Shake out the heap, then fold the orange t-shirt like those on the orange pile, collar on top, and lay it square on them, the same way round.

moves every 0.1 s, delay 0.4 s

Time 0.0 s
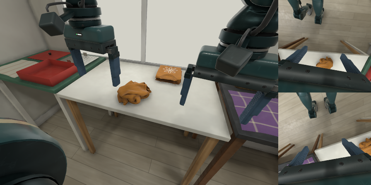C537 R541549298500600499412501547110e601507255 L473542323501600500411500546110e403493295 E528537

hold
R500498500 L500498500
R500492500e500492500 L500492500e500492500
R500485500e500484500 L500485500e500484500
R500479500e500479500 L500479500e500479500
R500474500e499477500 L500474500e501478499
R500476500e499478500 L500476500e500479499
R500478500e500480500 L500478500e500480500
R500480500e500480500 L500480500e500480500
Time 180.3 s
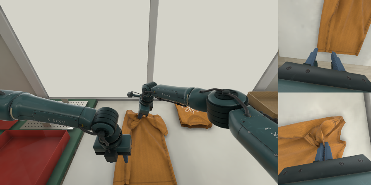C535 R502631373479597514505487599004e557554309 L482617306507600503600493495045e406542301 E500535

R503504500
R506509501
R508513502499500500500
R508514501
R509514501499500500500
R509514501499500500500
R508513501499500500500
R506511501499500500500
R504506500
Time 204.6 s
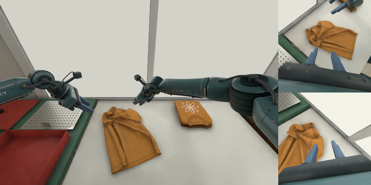C535 R500610387462577551554474580045e571543309 L445597357543585529555501417045e380547279 E500535

R509492494500496502500 L509512523498481501500
R510492494500496502500 L509512523499481501500e520499518
R510493494501496502500 L509513521499482501500e521499518
R510493494501496502500 L509513520500482500500
R510493494501496502500 L507514519500483500500
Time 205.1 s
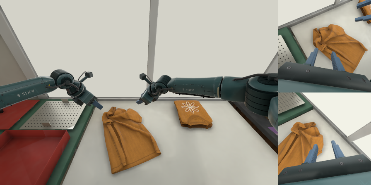C535 R504606384456575550549474583045e580542306 L450603369530588537579499439042e390548290 E500535

R510492494501496502500 L506514517500484500497
R510493494501496502500 L506516516500485500500
R510493494501496502500 L505518515500486499500
R509494494501496502500 L505520514500487499500
R508494495501497501500 L505521513500487499500
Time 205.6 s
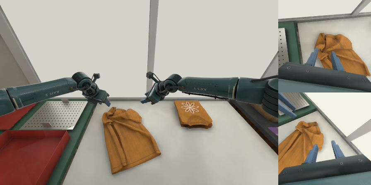C535 R510603381450572547544474586045e589542303 L454611380516589543595498468042e402550298 E500535

R508495495501497501500 L504522512501488499500
R507494496501497502500 L503521512501488499500
R506495496501498502500 L503518510501490499497
R505496497501498501500 L503515508501492499500
R503498498 L502509505500495499500
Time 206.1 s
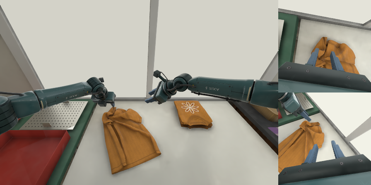C535 R515599378444570545539474588045e596543299 L457622388506589545600497494039e413556303 E500535

R501499499
hold
hold
hold
hold
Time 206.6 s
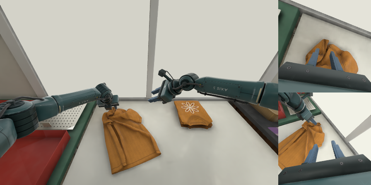C535 R517597376441568544536473589045e599544297 L459629392501588547600495508036e420560305 E500535

L499506504501500500500
L498512507501500500497
L498516509501500500500
L498517511
L498518512502500500500
L498519512
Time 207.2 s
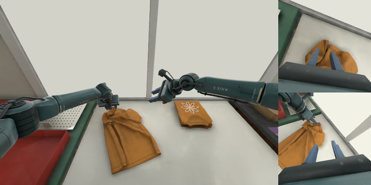C535 R517597376441568544536473589045e599544298 L458631393501588547600495508036e422561305 E500535

L498516511
L499513508501500500497
L499507505
hold
hold
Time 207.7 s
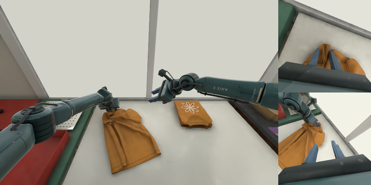C535 R517597376441568544536473589045e599544298 L457641399501587549600495508033e434568306 E500535

L500503500500500500490
hold
hold
hold
L501502499500500500490
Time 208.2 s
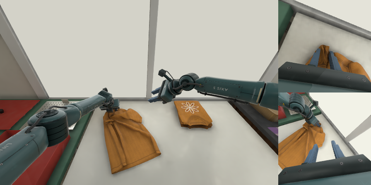C535 R517597376441568544536473589045e599544298 L457643401500587550600495508026e438569306 E500535

hold
hold
hold
L500502499499500500495
L500502499499500500495
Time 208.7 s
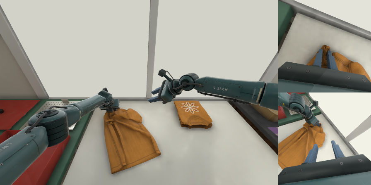C535 R517597376441568544536473589045e599544298 L457643401500586550600495508010e438569306 E500535

hold
hold
hold
L500502499500500500490
hold
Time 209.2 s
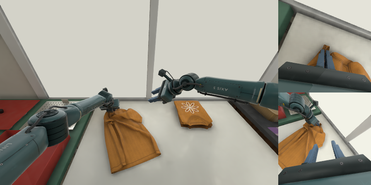C535 R517597376441568544536473589045e599544298 L457643401500587550600495508004e438569306 E500535

hold
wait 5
R501498497500499502500 L501493497499501500500
R501494494499498503500 L501483494499502501500
R502492492499498504500 L501475493500502502500
R502490491500497504500 L502471492500502502500
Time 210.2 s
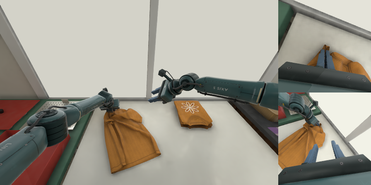C535 R517597376441568544536473589045e599544298 L457643401500586550600495508004e437569306 E500535

R503491490500497504500 L503469492500503501500
R503490490499497505500 L502468492500504501500
R502489489499497505500 L502467491500504502500
R502488489499497506500 L503466490500504502500
R502488488499496506500 L504465488499504502500
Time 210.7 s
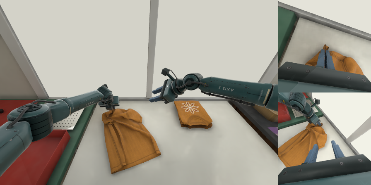C535 R518593372435564541534476591045e604545294 L458631398500586550600497505004e424561306 E500535

R503488487499496506500 L505464487499504503500
R503487487500496506500 L506462485499506503500e487476497
R503487487500496506500 L506460483499507502500
R503487486499497507500 L506457481499507502500
R503487486499497507500 L507456480499508503500
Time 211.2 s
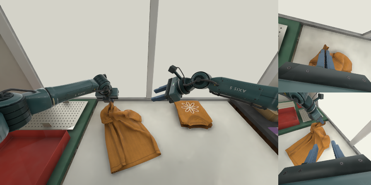C535 R519587366427558536530481593045e609548289 L459612392501587550600501497004e415550305 E500535

R503486486500496507500 L508455478499508503500
R503487486500496507500 L508454477498508502500
R502487486500496507500 L509453476498509502500
R502486487500496507500 L509452475499510502500
R503486487500497507500 L509453475499510502500
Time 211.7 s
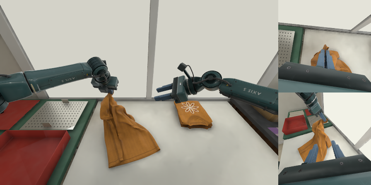C535 R521580359418548530526485595045e615551284 L463589382503587549599506484004e407538302 E500535

R503487487500497506500 L510453475498510502500e499474493
R503488487499497506500 L510454475499509502500e500475493
R502487487499497507500 L509454475499509502500
R502488488500497507500 L509456476499510502500
R502489488500497506500e505502492 L509457477499510502500
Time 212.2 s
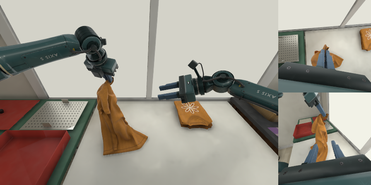C535 R522572351410537525522488597045e619554278 L468563369508588546594509467004e404525298 E500535

R503489489500497505500e505499493 L509459478499509502500
R503489489501497505500 L508460478499508501500
R502490490500498505500 L508464480500508501500
R501491491500498505500 L507466482500507501500
R502492492500498505500 L506470484500506501500
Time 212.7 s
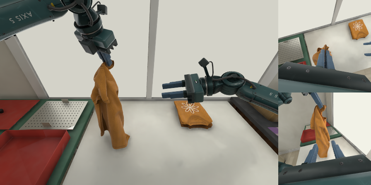C535 R523565344405526520518491598045e621555274 L473538355513589543586511450004e406514295 E500535

R502494493500498504500 L505475486500505501500
R501496496 L503485492500503501500
hold
hold
hold
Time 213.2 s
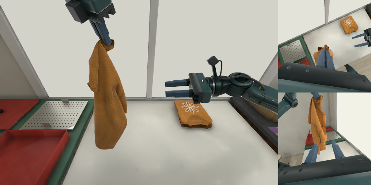C535 R525560339403517516515492599045e623556270 L477519345517590541579513439004e409506292 E500535

hold
hold
hold
hold
hold
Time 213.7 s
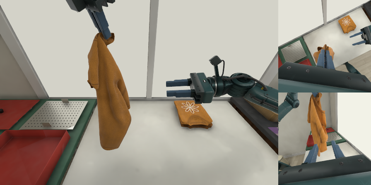C535 R525559339402516515514492599045e623556270 L477517344517590541577513438004e410505292 E500535

hold
hold
hold
hold
hold
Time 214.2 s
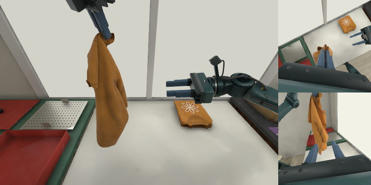C535 R525559339402516515514492599045e623556270 L477517344517590541577513438004e410505292 E500535

hold
hold
hold
hold
hold
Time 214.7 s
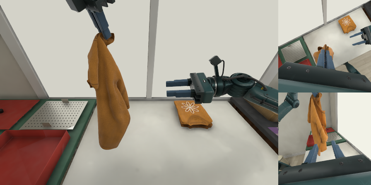C535 R525559339402516515514492599045e623556270 L477517344517590541577513438004e409505292 E500535

hold
hold
hold
hold
hold
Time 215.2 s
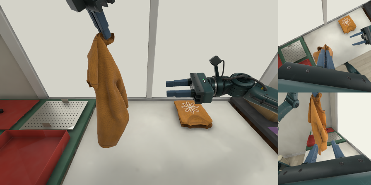C535 R525559339402516515514492599045e623556270 L477517344517590541577513438004e409505292 E500535

hold
hold
hold
hold
hold
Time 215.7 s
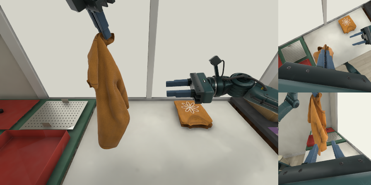C535 R525559339402516515514492599045e623556270 L477517344517590541577513438004e410505292 E500535

hold
hold
hold
L500499500500501500500
R499498500 L501499500500504502500
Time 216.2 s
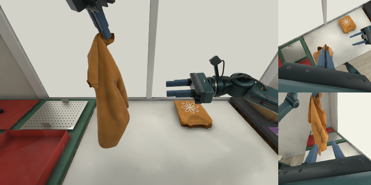C535 R525559339402516515514492599045e623556270 L477517344517590541577513438004e410505292 E500535

R498497500500500501500 L502500500501507503500
R498496500 L502500499502510504500
R498495500500499500500 L502500499502512505500
R498493501500499500500 L503500499502513506500
R498494501 L504500500503513507500
R498494501499499501500 L504500500503514507500
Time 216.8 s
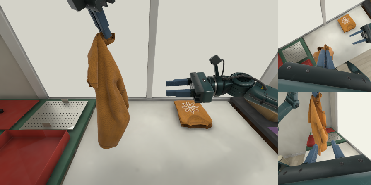C535 R524559339402515515514492599045e623556271 L478517344517590540572516433004e410505293 E500535

R498493500 L504500499503515506500
R498493500500499500500 L503500499502515506500
R498493501 L503500499502515507500
R498493501500499501500 L504499499503515507500
R498494501 L504499499503515507500
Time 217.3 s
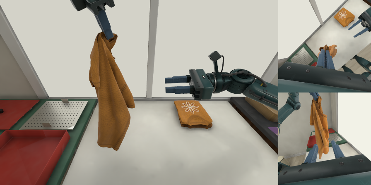C535 R523555339402515513513493599045e622555272 L480517344517590541551527418004e411505294 E500535

R498494501 L504500499503514506500
R498493500500499500500 L504500499503514506500
R498494500500499501500 L503500499502513506500
R498495501 L503500499502512505500
R498496501 L503500500502510505500
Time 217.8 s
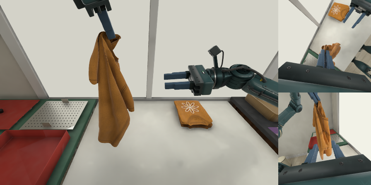C535 R522552340402514512511493599045e621555274 L482517343517590540522536409004e413505294 E500535

R499496500500499500500 L502500500502509504500
R500498500
hold
hold
hold
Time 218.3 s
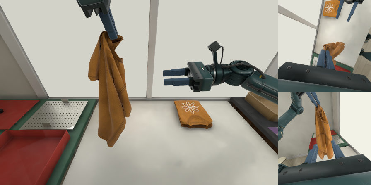C535 R521549340401513511510493599045e620554275 L483517343517590540498541409004e414505295 E500535

hold
hold
hold
hold
hold
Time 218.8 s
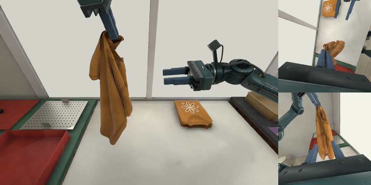C535 R521548340401513510509493599045e620554276 L483517343518590540495542409004e414506295 E500535

hold
hold
hold
hold
hold
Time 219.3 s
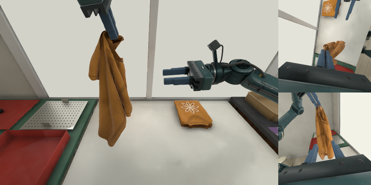C535 R521548340401513510509493599045e620554276 L483517343518590540495542409004e414506295 E500535

hold
hold
hold
hold
hold
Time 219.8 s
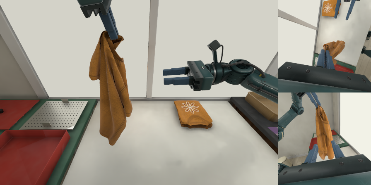C535 R521548340401513510509493599045e620554276 L483517343518590540495542409004e414506295 E500535

hold
R497505499499500500500 L500500500501503502500
R495510498499499500497 L500500501501507503500
R493514498499499499500 L500500501501508504500
R493515498498499499500 L500500501502509504500
R492517497 L500499501502510505500
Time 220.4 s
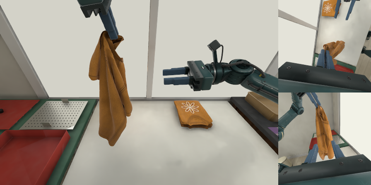C535 R521548340401513510510494599045e620554276 L483517343517590540494542409004e414506295 E500535

R491519497498498499500 L500499501502510505500
R491520498498498499500 L500500502502511505500e500498499
R491521498498498499496 L500500502502512505500
R491521497 L500500502502512505500
R491520497498499500500e495506504 L500500502502511505500
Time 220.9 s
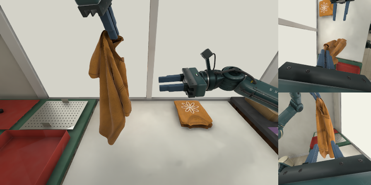C535 R517557338401514508508496600042e618558277 L483517343517590540476543413004e415506295 E500535

R491520498498499499500e495503505 L500500502502511505500
R491518498498498499497 L500500501502511505500
R492518497 L500500501502510505500
R493517497499499499500 L500500501502509504500
R494514498498499499500 L500500501502508503500
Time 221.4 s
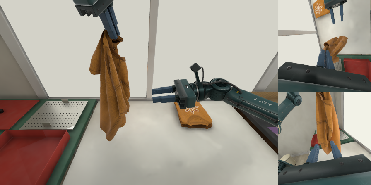C535 R512568337401516504504500600038e616561279 L483517344517590540454543422004e415506295 E500535

R494511499 L500499501501507503500
R496507499
hold
hold
hold
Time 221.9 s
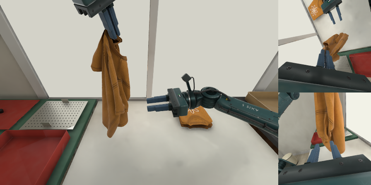C535 R508577336402517501502503600035e613565281 L483517345517590540438542433004e415506296 E500535

hold
hold
R501500501
hold
hold
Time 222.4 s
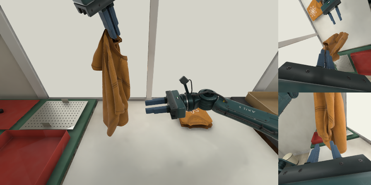C535 R507578336402517501502503600035e613565281 L484517345517590540437541435004e416506296 E500535

hold
hold
R495500500
R489501500
R484501501
R483501502
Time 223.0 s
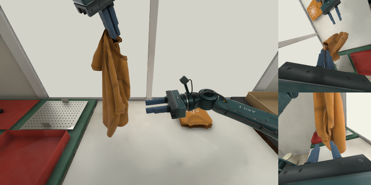C535 R507578336402517501502503600035e613565281 L484517345517590540437541435004e416506296 E500535

R482501501
R480501501500500500497 L500500500
R480502501
R481502502
R482501502
